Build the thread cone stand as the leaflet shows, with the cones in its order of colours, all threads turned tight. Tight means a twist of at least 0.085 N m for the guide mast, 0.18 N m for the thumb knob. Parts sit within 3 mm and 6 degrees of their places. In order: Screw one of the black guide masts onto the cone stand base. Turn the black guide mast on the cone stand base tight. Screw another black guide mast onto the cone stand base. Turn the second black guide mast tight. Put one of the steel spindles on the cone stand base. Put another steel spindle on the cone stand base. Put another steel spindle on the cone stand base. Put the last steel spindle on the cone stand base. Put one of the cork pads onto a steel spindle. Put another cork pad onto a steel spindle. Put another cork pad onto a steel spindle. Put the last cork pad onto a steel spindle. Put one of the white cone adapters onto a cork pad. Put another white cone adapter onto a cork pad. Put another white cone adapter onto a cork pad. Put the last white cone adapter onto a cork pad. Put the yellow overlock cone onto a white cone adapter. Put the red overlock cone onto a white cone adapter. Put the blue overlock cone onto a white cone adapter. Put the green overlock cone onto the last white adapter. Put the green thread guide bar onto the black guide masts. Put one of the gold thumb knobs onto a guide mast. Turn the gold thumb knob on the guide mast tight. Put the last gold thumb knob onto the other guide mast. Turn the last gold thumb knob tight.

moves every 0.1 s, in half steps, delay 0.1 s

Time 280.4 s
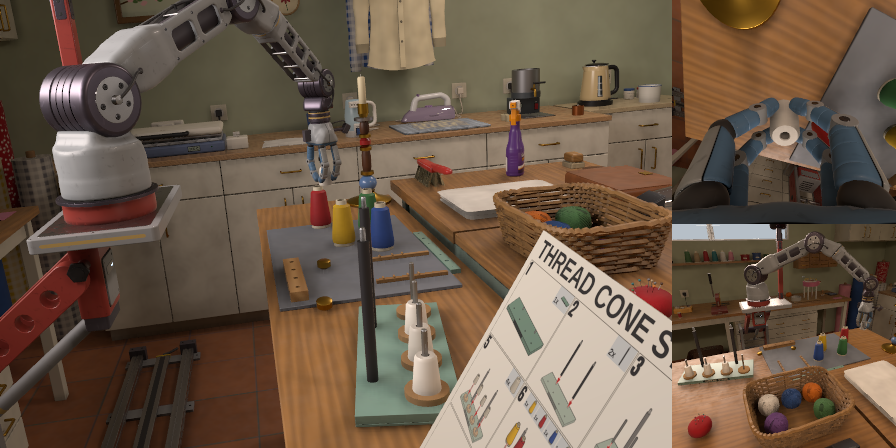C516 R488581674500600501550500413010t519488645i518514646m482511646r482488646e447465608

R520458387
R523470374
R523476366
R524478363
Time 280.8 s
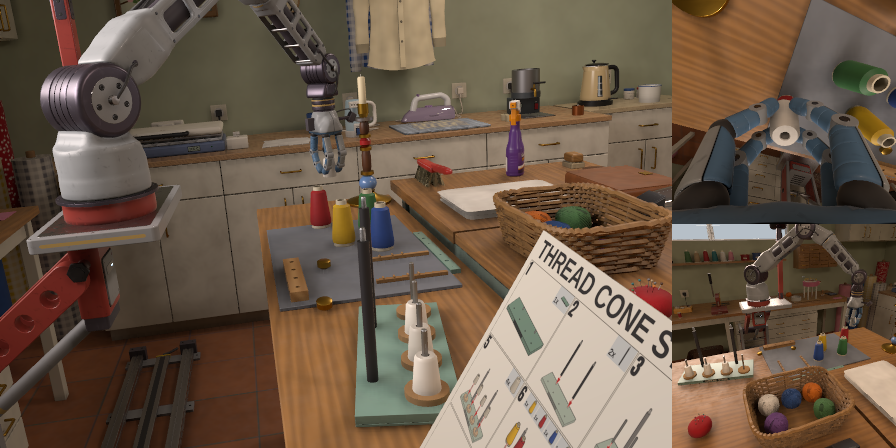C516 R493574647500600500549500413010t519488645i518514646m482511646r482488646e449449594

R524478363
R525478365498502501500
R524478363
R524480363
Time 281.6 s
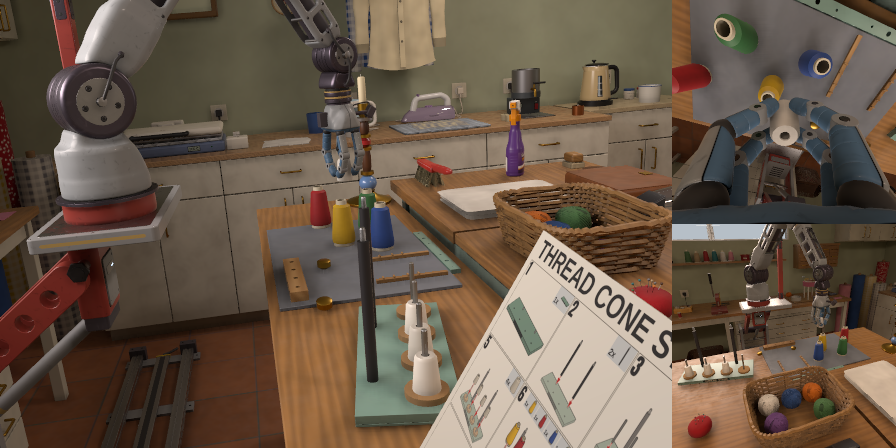C516 R503566595500600501547501412010t519488645i518514646m482511646r482488646e452430563

R524498363
R524502363
R526508361498502501500
R526512361
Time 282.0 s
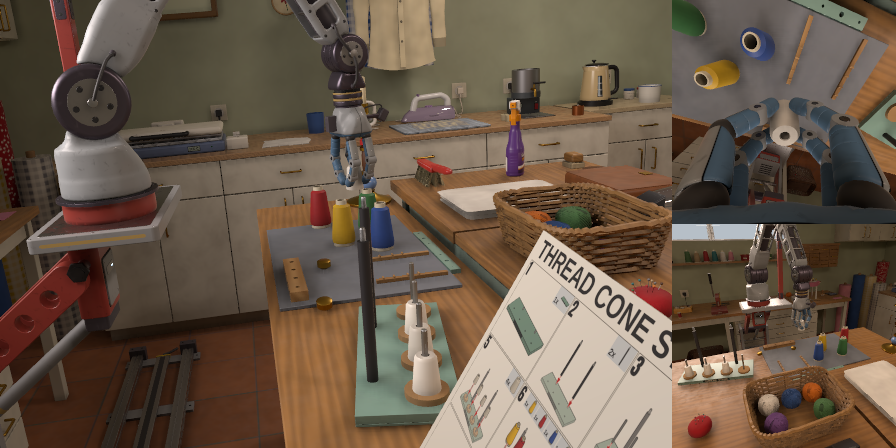C516 R508567568500600501547501412010t519488645i518514646m482511646r482488646e455428548

R524512363
R524512363
R524514363
R526516361498502499500
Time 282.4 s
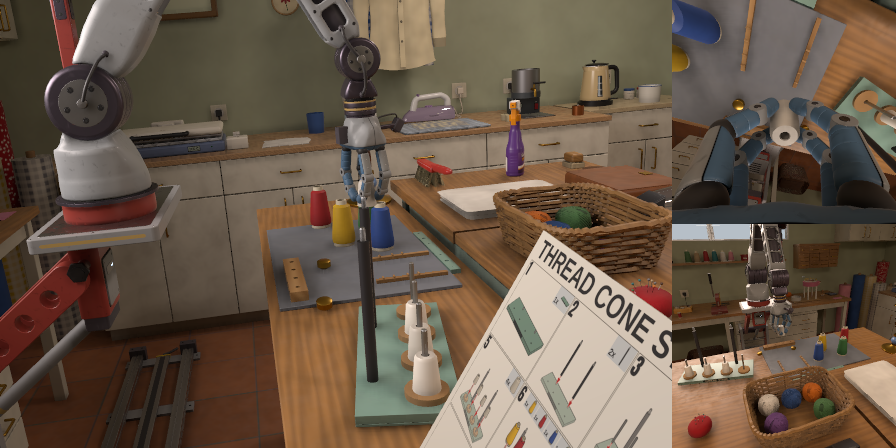C516 R513569540500600501547501412010t519488645i518514646m482511646r482488646e460429534

R524516363
R524514363
R523514366
R524516368
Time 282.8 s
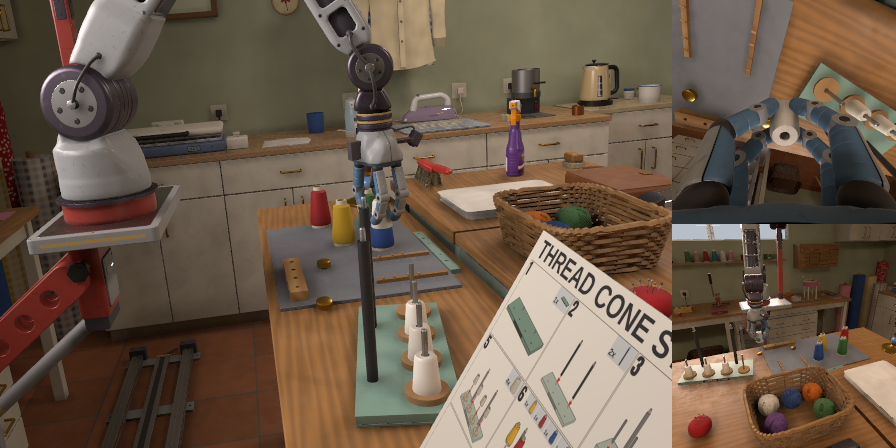C516 R518572512500600501546501411010t519488645i518514646m482511646r482488646e464432519

R520520387498502501500
R514524418
R509524454
R505516480
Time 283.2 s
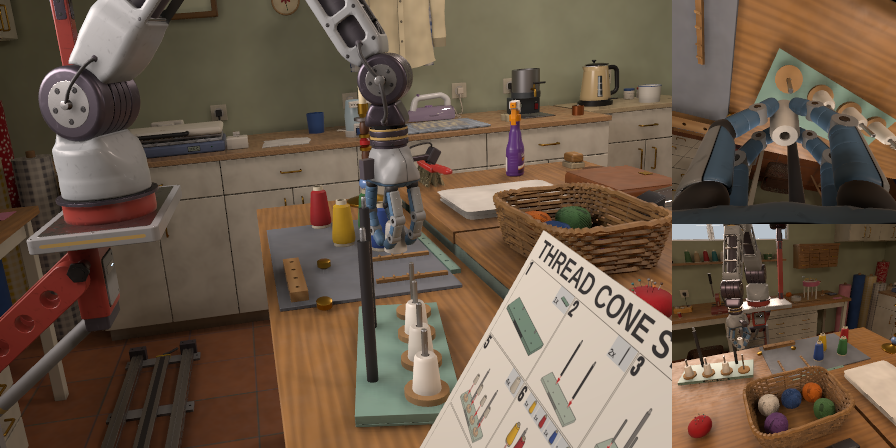C516 R521577495500600500545500411010t519488645i518514646m482511646r482488646e468437508

R503510495
hold
hold
hold
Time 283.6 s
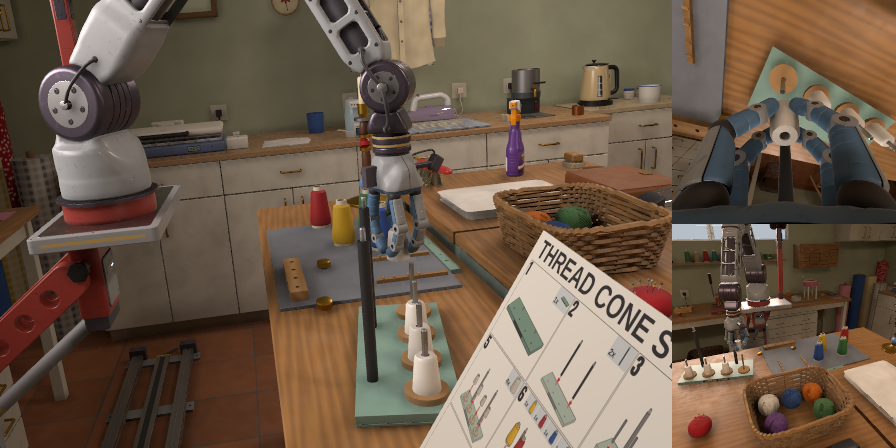C516 R521578494500600500545500411010t519488645i518514646m482511646r482488646e468438508

R502500501
R509502504
R520504511
R529506515
R524510514
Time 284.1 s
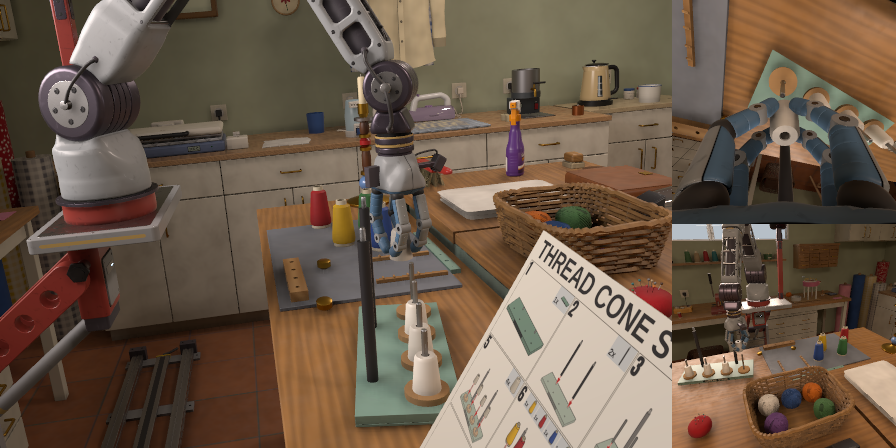C516 R524579495500600500545500411010t519488645i518514646m482511646r482488646e470440509

R515514509
R505514503
R502518499
R500534500
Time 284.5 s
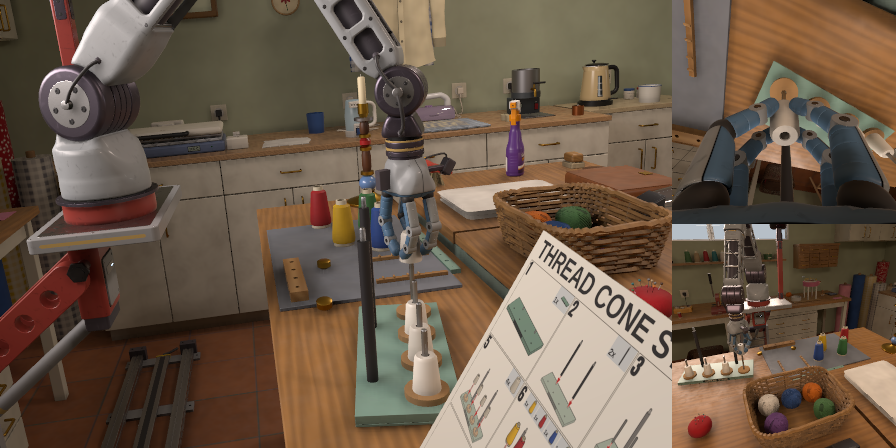C516 R527581497500600500545500411010t519488645i518514646m482511646r482488646e473442509

R498552501
R500568500
R500574500
R500570500
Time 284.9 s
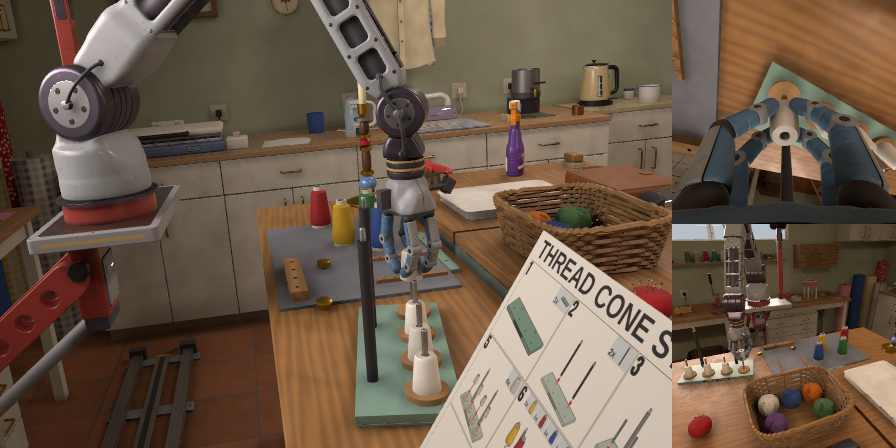C516 R526592497500600500545500411010t519488645i518514646m482511646r482488646e479450508

R500554500
R500534500
R500516500
hold
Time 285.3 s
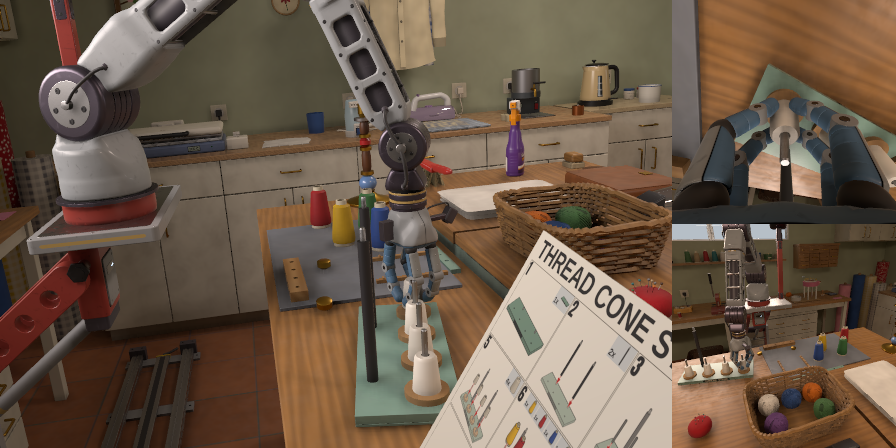C516 R526602497500600500545500411010t519488645i518514646m482511646r482488646e483456507

hold
hold
R500502500t499504498i500492496m500492496r500509496
Rt499495500i500502499m500503499r500498499
Rt499485501i500514501m500516501r500485501
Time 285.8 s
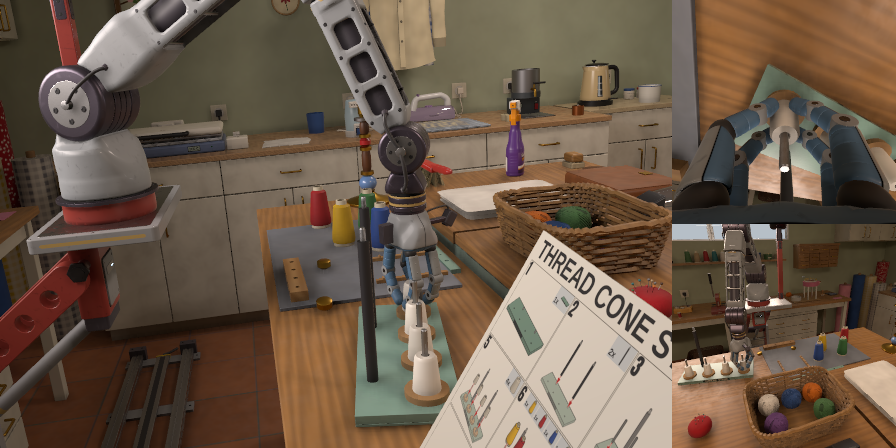C516 R526603497500600500545500411014t519485645i518515645m482513645r482487645e483456507

Rt500482501i500518501m500519501r500481501
Rt500485501i500516501m500517501r500482501
Rt500494500i500508500m500509500r500491500
R500496500m500503500
